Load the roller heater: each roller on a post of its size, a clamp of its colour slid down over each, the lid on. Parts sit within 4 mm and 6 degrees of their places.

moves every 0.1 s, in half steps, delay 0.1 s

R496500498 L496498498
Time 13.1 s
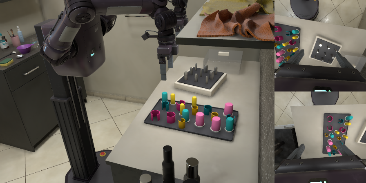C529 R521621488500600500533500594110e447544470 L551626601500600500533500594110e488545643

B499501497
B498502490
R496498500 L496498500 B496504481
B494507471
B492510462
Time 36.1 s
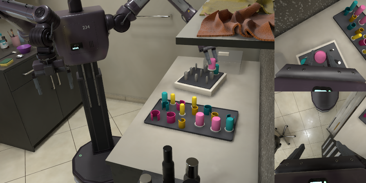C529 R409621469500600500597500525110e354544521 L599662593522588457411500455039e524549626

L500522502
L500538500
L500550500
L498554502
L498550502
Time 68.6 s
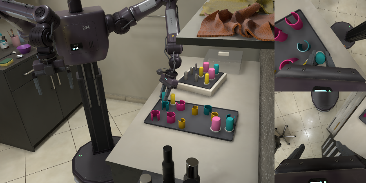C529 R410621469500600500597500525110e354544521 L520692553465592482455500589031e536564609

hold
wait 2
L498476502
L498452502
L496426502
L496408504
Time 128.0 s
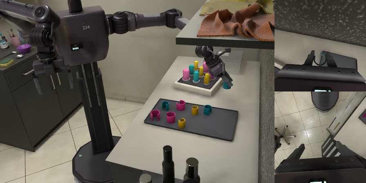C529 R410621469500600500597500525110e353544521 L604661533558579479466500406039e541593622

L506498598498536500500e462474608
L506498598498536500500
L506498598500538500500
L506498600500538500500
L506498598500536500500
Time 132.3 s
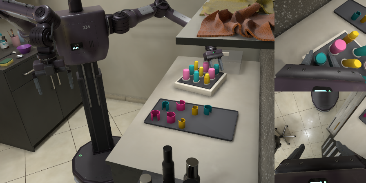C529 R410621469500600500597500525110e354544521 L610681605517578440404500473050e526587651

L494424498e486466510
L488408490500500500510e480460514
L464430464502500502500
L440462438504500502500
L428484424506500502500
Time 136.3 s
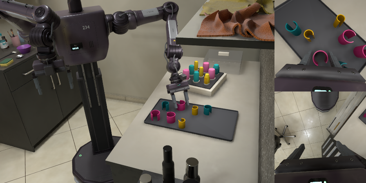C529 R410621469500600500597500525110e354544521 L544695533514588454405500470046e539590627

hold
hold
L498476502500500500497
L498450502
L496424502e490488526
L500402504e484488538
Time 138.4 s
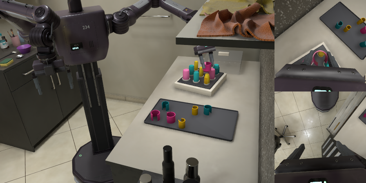C529 R410621469500600500597500525110e354544521 L592662585514588454405500470046e521574654

L532508536
L514504518
hold
hold
hold
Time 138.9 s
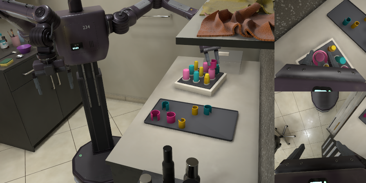C529 R410621469500600500597500525110e354544521 L599664592514588454404500470046e522575653

L498516502
L498536504
L496552502
L496560502
L498560502
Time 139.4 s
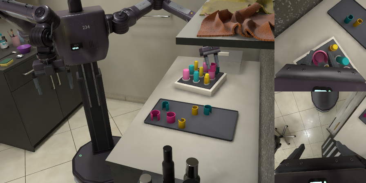C529 R410621469500600500597500525110e354544521 L599673592514588454405500470047e524578651

L498550502
L496528502
hold
hold
L498500502
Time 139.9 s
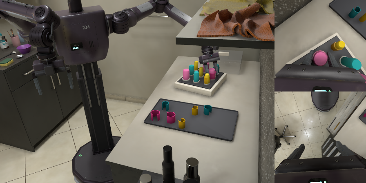C529 R409621469500600500597500525110e354544521 L599682592514588454405500470046e526581650

L498500502500502500512
hold
hold
hold
hold
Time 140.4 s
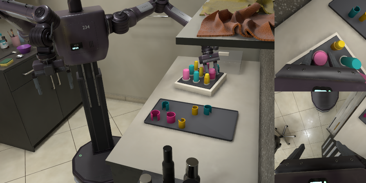C529 R410621469500600500597500525110e354544521 L598682592514588454404500471058e527581649

L498496500
L498492500
L496474502e496496504
L496450502e488488512
L496422498e484478512
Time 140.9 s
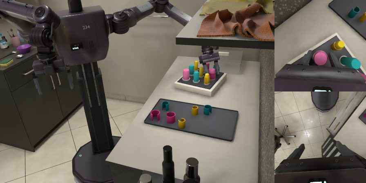C529 R410621469500600500597500525110e354544521 L599679592514588454404500471058e525580651

L492410494
L480432482500508500500
L470462468500516500500
L454484450498524502500
L440494436496532502500
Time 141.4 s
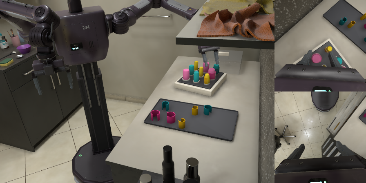C529 R409621469500600500597500525110e354544521 L594662586510588453402500479058e522573652

L432498428496536502500
L426498424498536502500e518506482
L424496422496536500500e520512480
L426496422496538500500e524510474
L426498424498538502500e528510468
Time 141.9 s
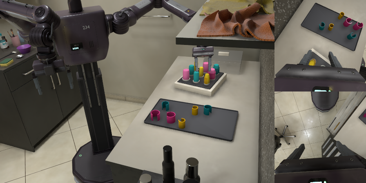C529 R409621469500600500597500525110e354544521 L575662565492586450401499513058e526574647

L428500424498538502500e532516460
L428498424496538502500
L426496424496536502500
L424496426498536500500
L426498428498538500500
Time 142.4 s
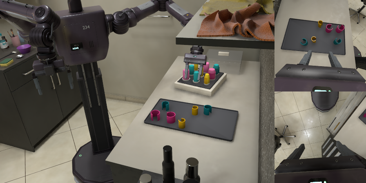C529 R410621469500600500597500525110e354544521 L555662544473585454412498548058e534579636

L428498426496538502500
L428498426496536502500
L430498428498536500500
L432498430498536500500
L442500444496536500500
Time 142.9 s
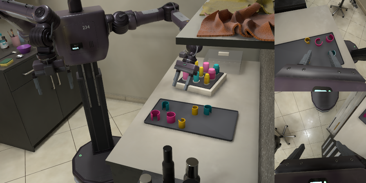C529 R410621469500600500597500525110e354544521 L535662523458584465435499576058e542596616

L454504458496534502500e504546420
L462514466498524500500e500528434
L466526468500516500500e496518444
L470558474500508500500e496518458
L478582478
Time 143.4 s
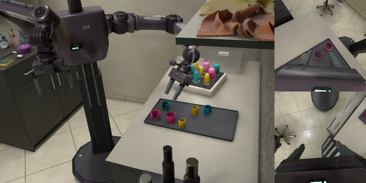C529 R409621469500600500597500525110e354544521 L524667511449582475455500589058e542603600

L488578490
L496558500
L498530504
hold
hold
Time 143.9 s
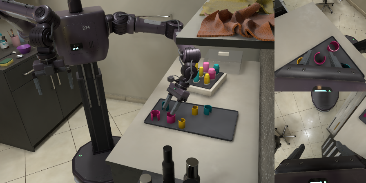C529 R410621469500600500597500525110e354544521 L522683509449582475455500589058e541607598

hold
L498520500
L498542500
L496548502
L496542502
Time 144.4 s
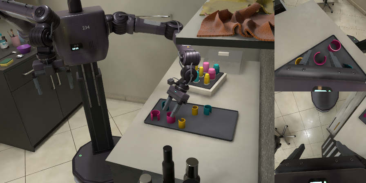C529 R410621469500600500597500525110e354544521 L522689509449583475455500589058e540610596

L496526504
hold
hold
L498496502500500500486
hold
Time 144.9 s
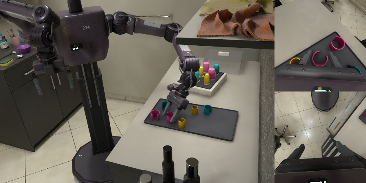C529 R409621469500600500597500525110e354544521 L522694509450583475455500589058e540611596

hold
hold
L498498502
hold
hold
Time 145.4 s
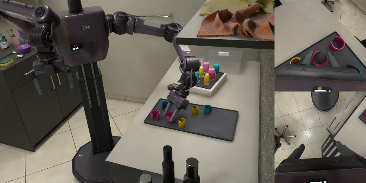C529 R410621469500600500597500525110e354544521 L522694509449582475455499589047e540611596

L496498502500500500496
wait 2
L498498502
L498494502
L498476502
L498452502
L498422502
L500402506
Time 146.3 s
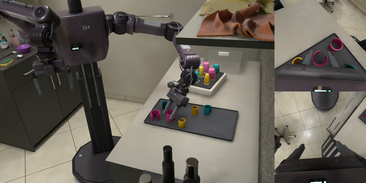C529 R410621469500600500597500525110e354544521 L522687509449582475455500589047e541608598

L506396518
L514406530500498500500
L522434536500494500500
L524462540500486500500
L530478546500476500500
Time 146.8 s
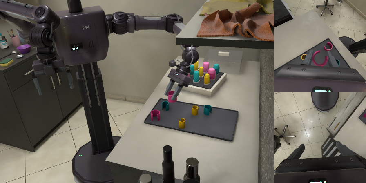C529 R409621469500600500597500525110e354544521 L526664515451583473451500587047e542599608

L536486556500470500500
L546492572498468500500
L554496584498466500500
L558498590500466502500
L560500590500466500500
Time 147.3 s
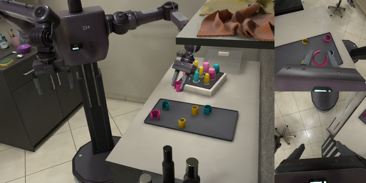C529 R410621469500600500597500525110e354544521 L540662534461582459427500569047e536583633

L560500590500466500500e460466566
L560498590500466500500
L560498590500466500500
L560500590502466500500
L560498590500466500500
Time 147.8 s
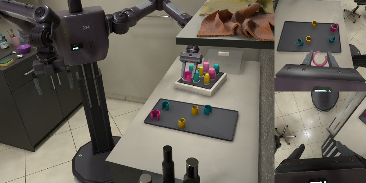C529 R410621469500600500597500525110e354544521 L557662559476582449409500542047e524575650

L560498590500468498500e466496538
L560498592500468498500
L562498592500466500500
L562498592500466500500
L560500592502466500500
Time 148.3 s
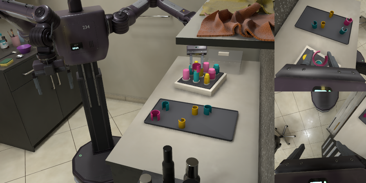C529 R410621469500600500597500525110e354544521 L575662584494582444401500510047e515573659

L560498592502466500500
L560498590500466498500e488514514
L556498586500468498500e492518512
L550500580500472500500
L536504558500480500500
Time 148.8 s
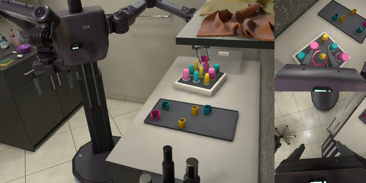C529 R410621469500600500597500525110e354544521 L592662609512583445402500479047e511576663

L520508532500488500500
L508506514502494498500
L500500506
hold
hold
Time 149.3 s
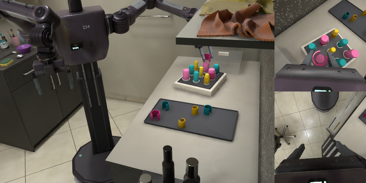C529 R410621469500600500597500525110e354544520 L596664615517583446404500471047e511577663

L498516502
L498536502
L498550502498500500500
L496560502
L498560502
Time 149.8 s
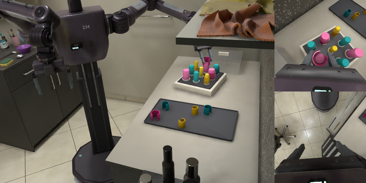C529 R410621469500600500597500525110e354544521 L596673615516582446404500471047e514582662

L498552500
L498530502e510522494
Le504510498
hold
hold
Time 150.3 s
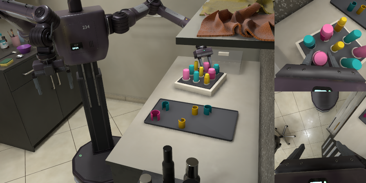C529 R409621469500600500597500525110e354544521 L596682615517582446404500471047e516586662

L498500502502500500511
hold
hold
hold
hold
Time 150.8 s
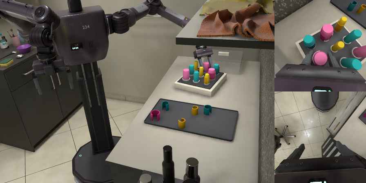C529 R410621469500600500597500525110e354544521 L596682615516583446404500471058e516586661

hold
L496494502
L496476502
L496452500
L496424498
